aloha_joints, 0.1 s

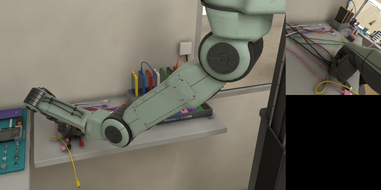R joints 30 40 57 -37 -108 115, 540 -420 847, 6 -11 -99, -88 -48 0, 0, tips 23 49 128, 25 62 130, 8 53 77, -14 50 69. Torso joints 645. Camera 285 672 1612, -2 -88 -47, -100 3 -1
[0.530, 0.691, 0.993, -0.639, -1.889, 2.015, 0.00, 0.023, 0.049, 0.128, 0.025, 0.062, 0.130, 0.008, 0.053, 0.077, -0.014, 0.050, 0.069, 0.645]

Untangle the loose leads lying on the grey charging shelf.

[0.530, 0.691, 0.992, -0.638, -1.889, 2.013, 0.00, 0.028, 0.076, 0.108, 0.032, 0.036, 0.109, 0.008, 0.053, 0.075, -0.014, 0.051, 0.068, 0.645]
